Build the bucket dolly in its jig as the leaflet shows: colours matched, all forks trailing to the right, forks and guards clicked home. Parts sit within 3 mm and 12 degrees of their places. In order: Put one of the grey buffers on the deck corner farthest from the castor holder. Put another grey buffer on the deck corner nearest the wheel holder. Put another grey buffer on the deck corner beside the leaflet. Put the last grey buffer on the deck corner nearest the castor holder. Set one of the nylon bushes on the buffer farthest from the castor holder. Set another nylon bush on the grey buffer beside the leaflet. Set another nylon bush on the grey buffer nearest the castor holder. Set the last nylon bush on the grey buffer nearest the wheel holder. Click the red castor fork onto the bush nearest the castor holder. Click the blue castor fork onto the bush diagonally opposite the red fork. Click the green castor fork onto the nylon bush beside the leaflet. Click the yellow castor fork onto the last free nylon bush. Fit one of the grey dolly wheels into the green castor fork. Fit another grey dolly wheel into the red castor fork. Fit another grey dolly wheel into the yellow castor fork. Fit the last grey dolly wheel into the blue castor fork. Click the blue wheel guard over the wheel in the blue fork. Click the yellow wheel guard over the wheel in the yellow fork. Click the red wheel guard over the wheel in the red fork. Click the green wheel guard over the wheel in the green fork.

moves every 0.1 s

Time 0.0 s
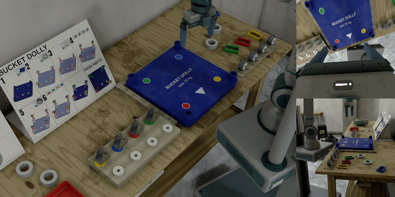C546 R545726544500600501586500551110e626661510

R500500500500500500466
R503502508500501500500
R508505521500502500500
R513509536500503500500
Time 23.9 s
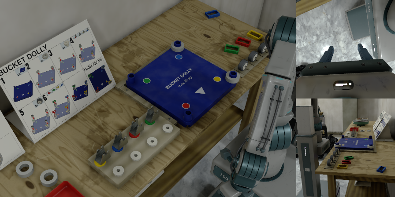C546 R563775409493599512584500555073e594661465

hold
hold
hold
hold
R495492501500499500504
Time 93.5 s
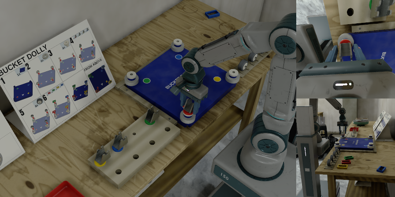C546 R539775505500600501426500568048e595661466

R499470500
R496468498
R487474494
R473481486
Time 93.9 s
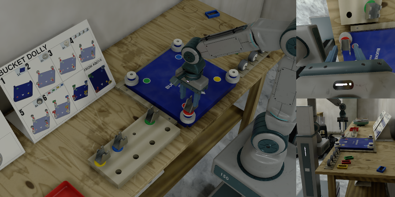C546 R537763504500600500426500568048e601661463

R461487479500500500504
R453493475
R451497474
R450499474
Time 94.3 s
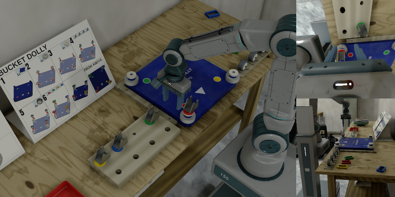C546 R519760495500600500426500568052e592661465

R450501473500500500500
R451503473
R451505474
R451506474
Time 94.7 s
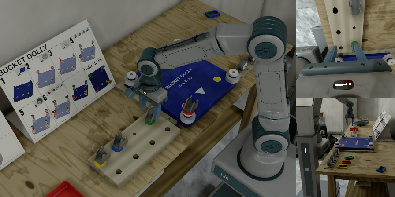C546 R502760486501600500426500568052e577664465

R451509474
R452513474
R456518476
R465522481
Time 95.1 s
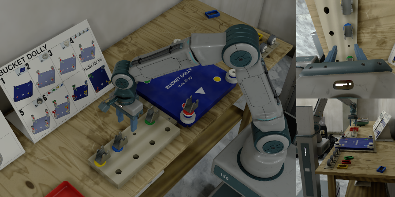C546 R481765474501600500426500568052e560670464

R476523488
R488518494
R495512498
hold
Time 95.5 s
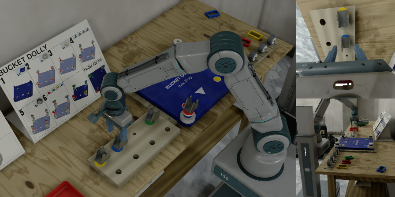C546 R474772471500600500426500568052e552675463

hold
hold
hold
R501517500
R501533500
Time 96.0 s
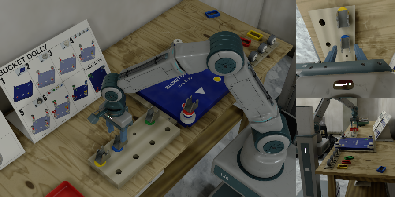C546 R474775471500600500426500568052e551675463

R500537500e485510504
R500526500e489508504
R501513500e494504502
R501505500501500500500e498502500
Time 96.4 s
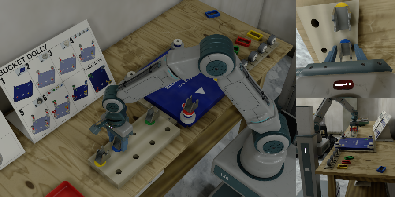C546 R474786471500600500426500568052e547678464

hold
R500500501500500500467
hold
hold
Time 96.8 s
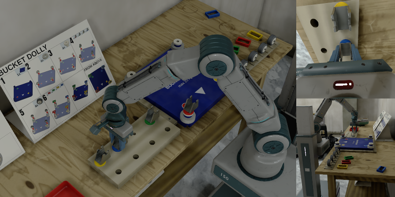C546 R474787471500600500426500568033e547678465

hold
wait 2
R500485499
R500470501
R504460510
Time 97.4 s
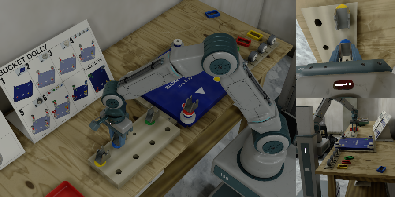C546 R474781471500600500426500567033e549677464

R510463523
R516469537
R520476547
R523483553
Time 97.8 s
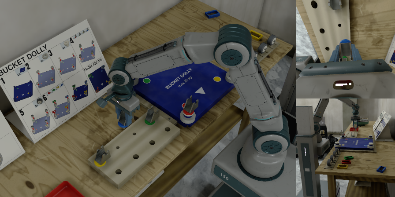C546 R481768487500600500426500567033e558672468

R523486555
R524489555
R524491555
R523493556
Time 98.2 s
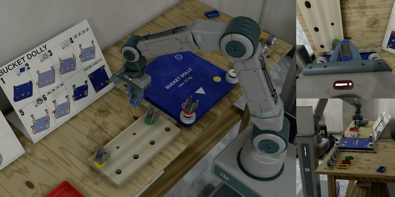C546 R490763509500600500426500567033e563670474

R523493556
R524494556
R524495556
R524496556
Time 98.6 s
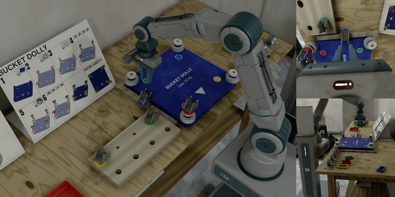C546 R500761531500600500426500567019e565670480

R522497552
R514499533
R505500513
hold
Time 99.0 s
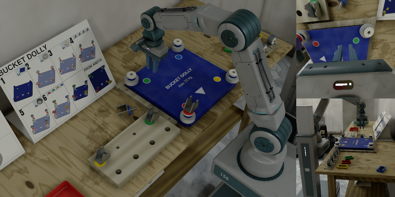C546 R505761543500600500426500567019e565672486

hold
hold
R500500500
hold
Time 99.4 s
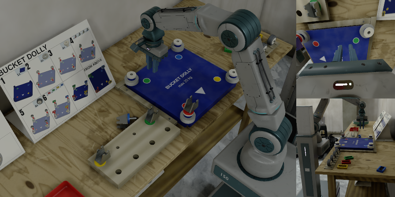C546 R505761543500600500426500567019e565672486

hold
hold
hold
R498502496497504497500
R496504492494508495500
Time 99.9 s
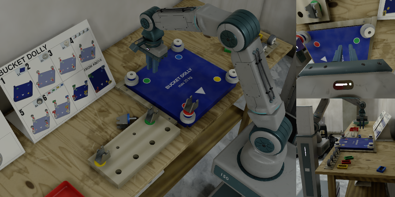C546 R505761542502600498429503570019e564672486

R493507487491511492500
R492508484490513491500
R490510480488514491500
R488511479487515491500
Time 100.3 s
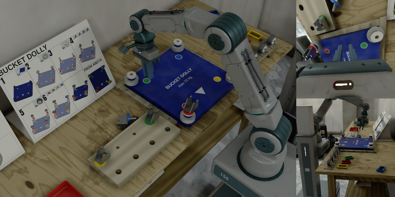C546 R501764535512598482443522579019e557677489

R486513477487515492500
R484514476487515492500
R484516474487515493500
R484516475486515494500
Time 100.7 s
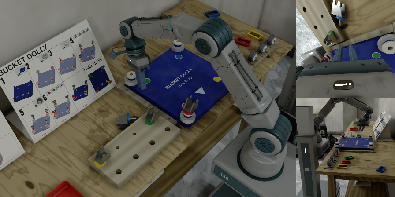C546 R495770525516591462464542584019e548684494

R484516476486515495500
R484516477485515496500
R485517479485515497500
R487517482485514498500
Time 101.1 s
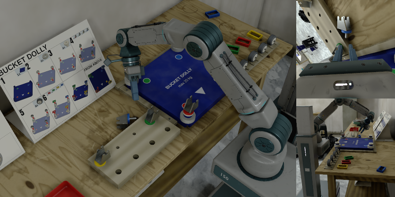C546 R488777517511580441484560578019e543691499

R489518485487513498500
R492520489490511499500
R496519494494506499500
R499516498
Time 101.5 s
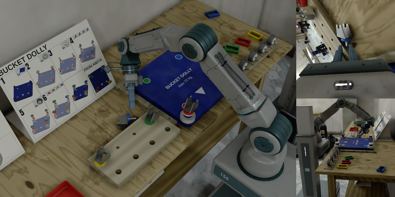C546 R486784513505572431494570572019e540697503

R500509499
hold
hold
hold
hold
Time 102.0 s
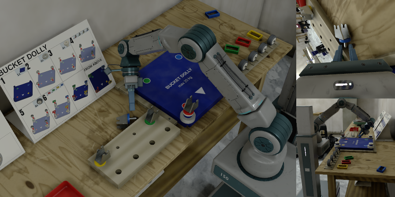C546 R486786513505572431494569572019e539698504

R500500500500501500500
R500502498
R501504496500502500500
R501505495
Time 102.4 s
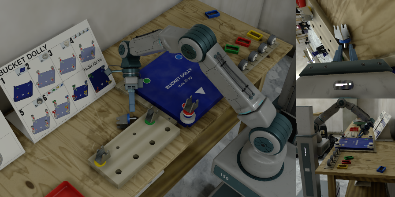C546 R486787512504572431495569572019e539698504

R501504495
R500504496
R500504495
R500505495
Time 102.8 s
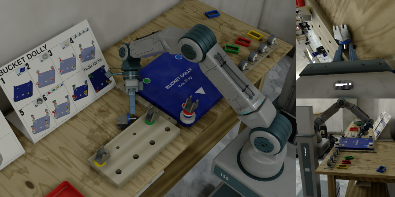C546 R486789510504572431495570572019e539697503

R500504495
R501504496
R501504496
R500505496
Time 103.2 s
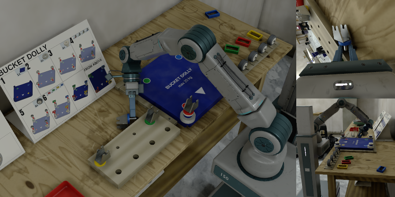C546 R486791508504572431495570572019e539697503

R500505495
R500505495
R501503496
hold
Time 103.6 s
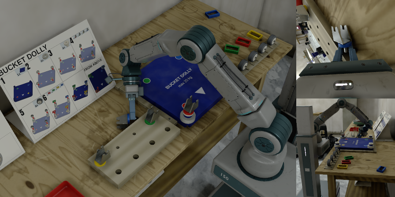C546 R486792506504572430495570572019e538698502

hold
hold
R500500500500500500481
hold
hold
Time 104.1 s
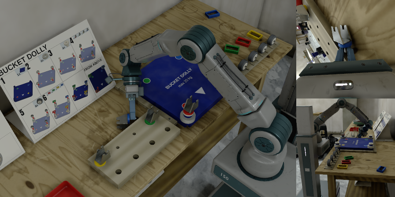C546 R486792506504572430495570572010e538698502

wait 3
R500486500
R500472501
R503462504502501503500
R508465508504502505500
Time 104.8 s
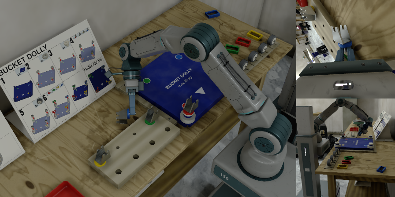C546 R486784507503573431495569572010e542693500

R515472515508502509500
R521480521512503512500
R528486527514503514500
R533489532514503515500
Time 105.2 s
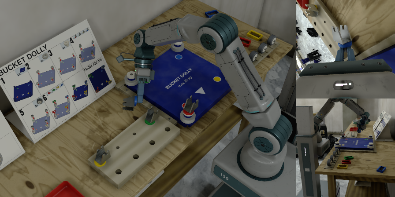C546 R493775513491580441489559580010e554681495

R537491535513503515500
R539493538513504514500
R541495539513504514500
R542497539514503515500
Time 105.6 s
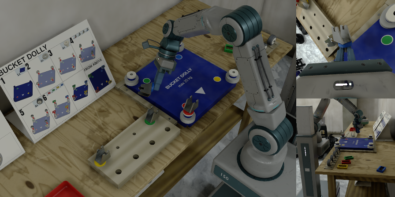C546 R510772529469586459483537591010e569673493

R541499539514504515500
R539501537513504515500
R535503534513504514500
R532504531513503514500
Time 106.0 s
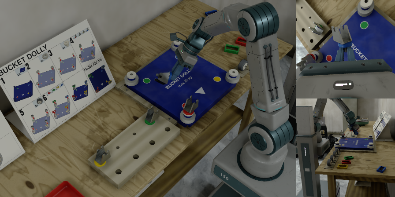C546 R525772544449583477482516597010e580669493

R526505526513503514500
R521508521511503513500
R513515514508502509500
R507520507504501505500
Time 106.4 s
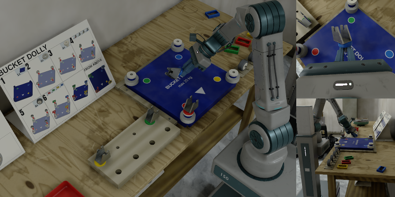C546 R534776553435576491485498599010e585670496

R502520502
R500515501
R500507500
hold
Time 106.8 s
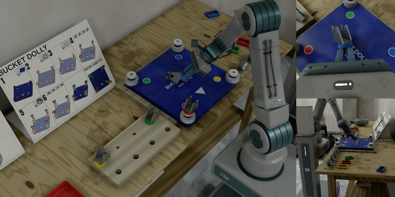C546 R535782554434575492485497599010e584672501

hold
R500500499
hold
R500501500
R500503500
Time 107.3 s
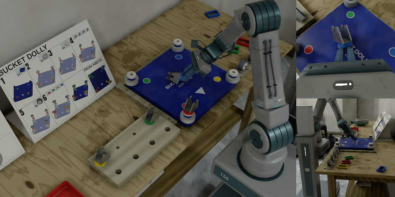C546 R535782554434575492485497599010e584672501

R500505500
R500506500
R500505500
R500505500
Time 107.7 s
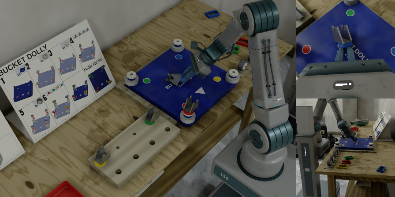C546 R535784554434575492485497599010e583673503

R500504500
hold
R500500500
hold
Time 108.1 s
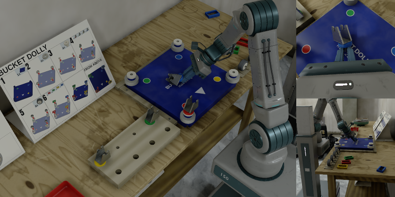C546 R535785554433574492485497599010e583673503

hold
hold
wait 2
R500500499501500500519
hold
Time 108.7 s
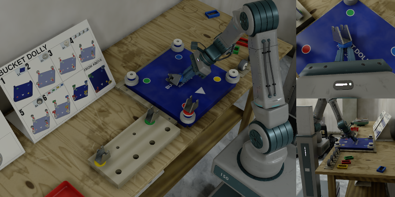C546 R535784554434575492485497599010e583673503

hold
hold
R504495501
R511487502
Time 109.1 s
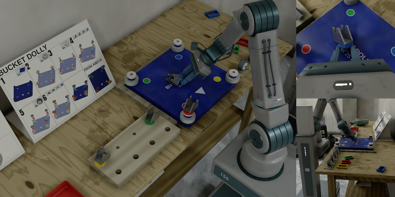C546 R535784554434575493485496599029e583673502

R517480502
R519478502
R515483502
R508491502
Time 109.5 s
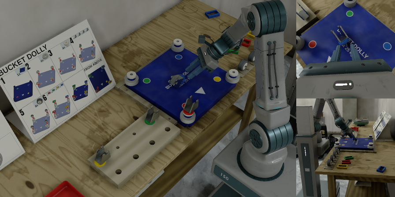C546 R541777554434575493485496599029e587670497

hold
hold
hold
R499493498500498496519
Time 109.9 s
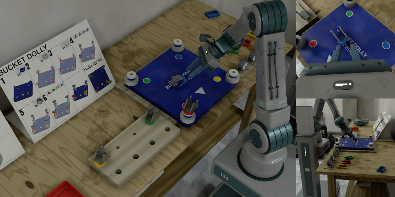C546 R542776555434575493485496599032e587669497

R498486497501496492500
R496483496503494487500
R495488495503493483500
R494491494504492481500
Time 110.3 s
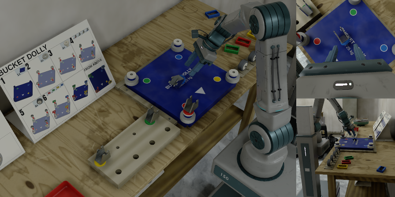C546 R541770553451586490476497597048e587667490

R494493493505492481500
R493493493506492482500
R491494493506492482500
R490495492506492482500
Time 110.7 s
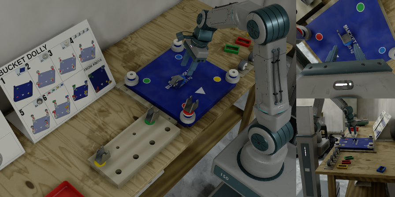C546 R538767550475597494465497594048e584666485

R490496492506492482500
R490497492507491482500
R489498493508491482500
R489499493509492482500
